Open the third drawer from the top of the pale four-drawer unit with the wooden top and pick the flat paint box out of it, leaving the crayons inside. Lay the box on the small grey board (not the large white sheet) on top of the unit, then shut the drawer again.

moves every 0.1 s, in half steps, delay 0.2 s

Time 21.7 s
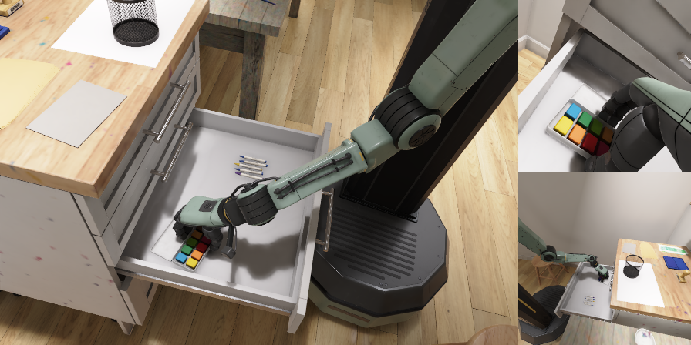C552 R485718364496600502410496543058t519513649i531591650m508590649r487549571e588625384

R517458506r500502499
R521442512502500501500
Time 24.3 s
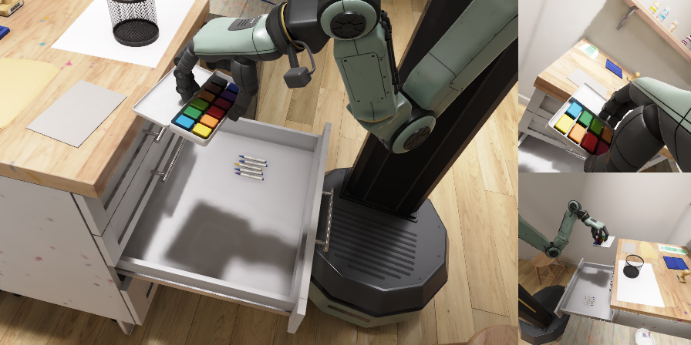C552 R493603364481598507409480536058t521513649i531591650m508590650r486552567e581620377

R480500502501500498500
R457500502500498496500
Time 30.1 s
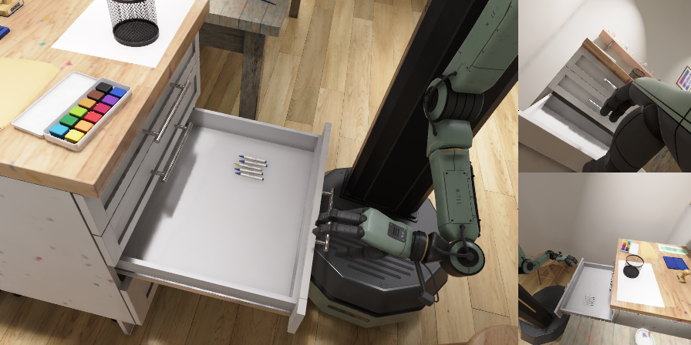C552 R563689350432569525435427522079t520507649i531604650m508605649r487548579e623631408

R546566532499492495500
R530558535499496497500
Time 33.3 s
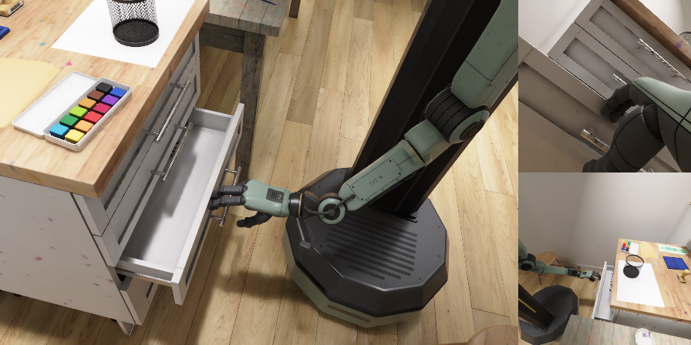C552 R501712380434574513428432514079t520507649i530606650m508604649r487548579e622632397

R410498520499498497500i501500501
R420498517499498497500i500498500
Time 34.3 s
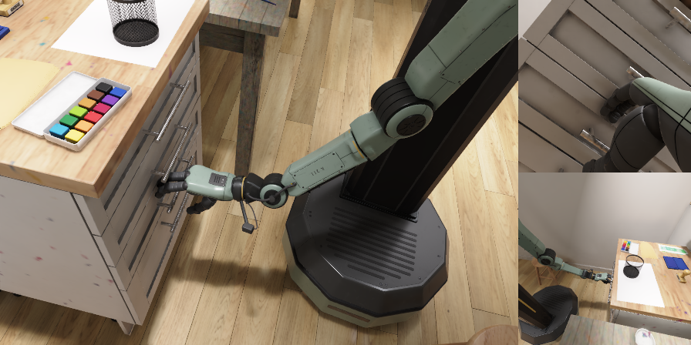C552 R469711387435575511426434512078t520507649i531605650m508602649r487548579e587625392

R537490492
R558486489m500501500
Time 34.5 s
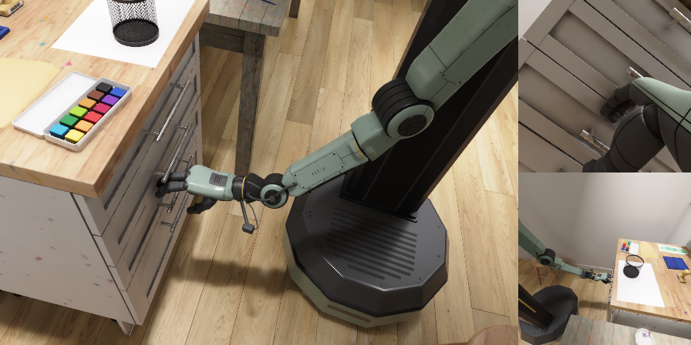C552 R471710387435575511426434512079t520507649i531605650m508605650r487548579e590626392

R565480486m500499500
R564480487
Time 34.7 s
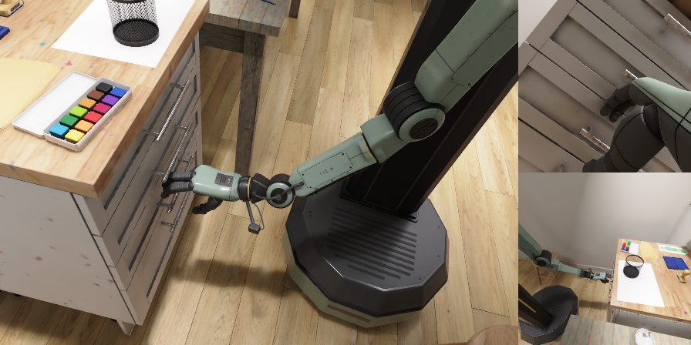C552 R475710386436576511425435512080t520507649i531605650m508606650r487548579e595628392

R556484489
R537488492
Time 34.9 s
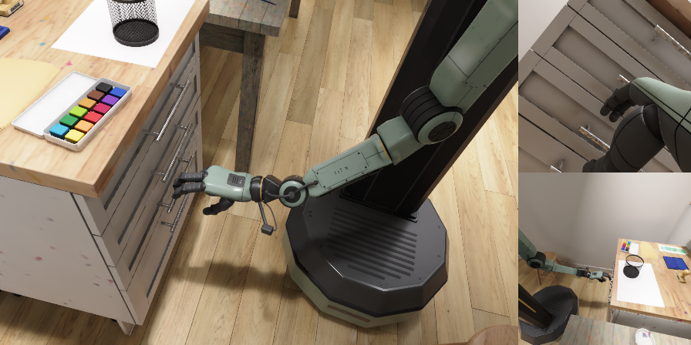C552 R482707384436576511425435512080t520507649i531605650m508606650r487548579e606630394

R519494495
R508498498
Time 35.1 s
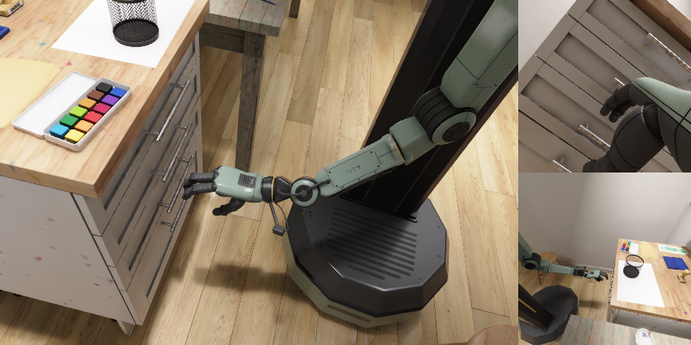C552 R488705383436576511425435512079t520507649i531605650m508605650r487548579e614631395

hold
hold
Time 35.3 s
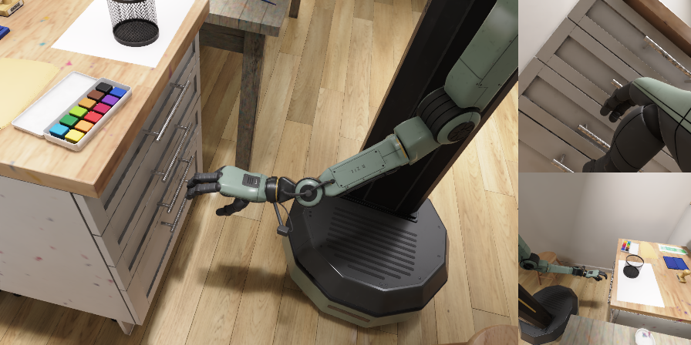C552 R490705383435576511425434512079t520507649i531605650m508605650r487548579e617631396

hold
hold
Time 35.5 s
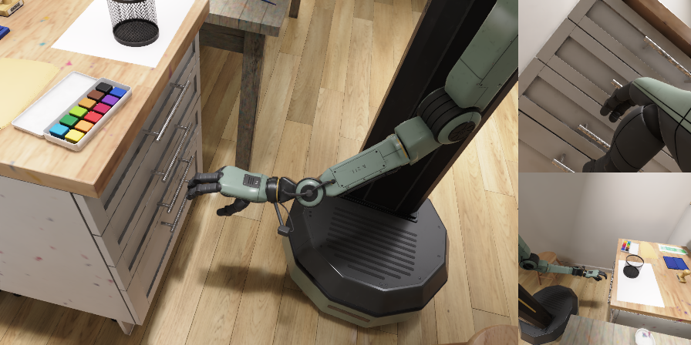C552 R490705383435576511425434512079t520507649i531605650m508605650r487548579e617631396

hold
hold
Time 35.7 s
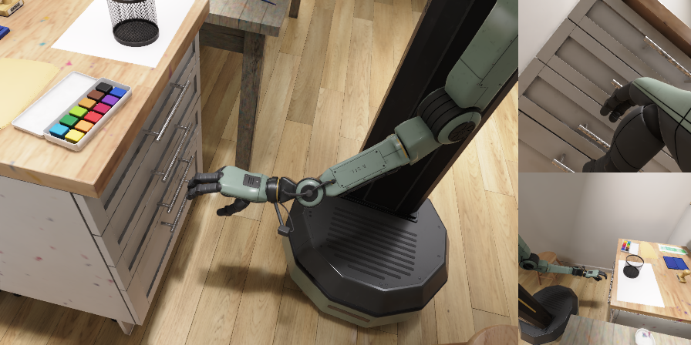C552 R490705383435576511426434512079t520507649i531605650m508605650r487548579e617631396

hold
hold
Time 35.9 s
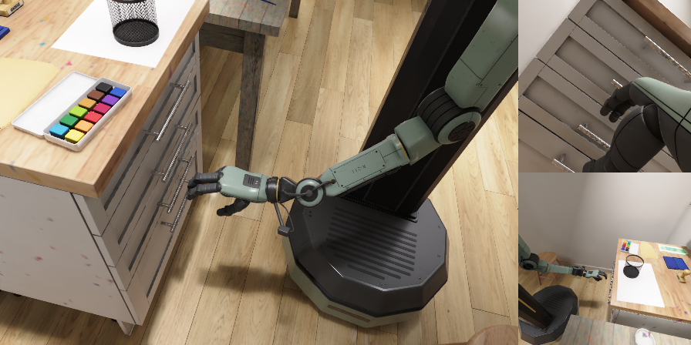C552 R490705383435576511426434512079t520507649i531605650m508605650r487548579e617631396

hold
hold
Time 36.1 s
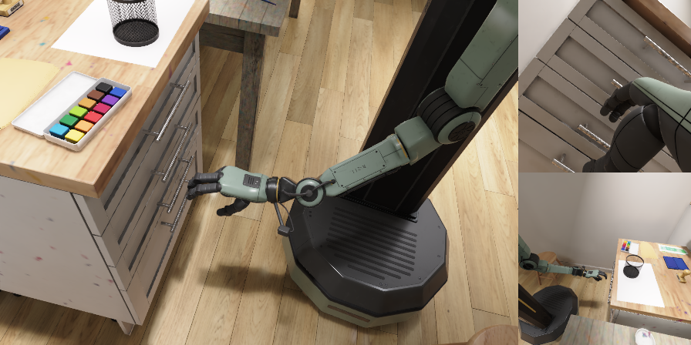C552 R490705383435576511426434512079t520507649i531605650m508605650r487548579e617631396

done
